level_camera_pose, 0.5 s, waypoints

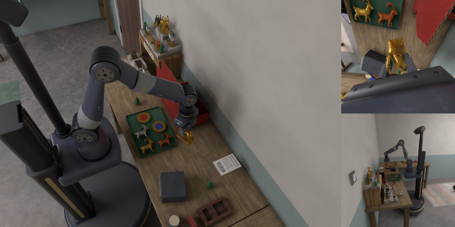R 87 946 628, 3 99 -10, 66 5 75, 36. Base. Camera 1147, 1 79 61, 100 -2 0
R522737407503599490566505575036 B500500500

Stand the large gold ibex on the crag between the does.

R496732420496599489597507522026
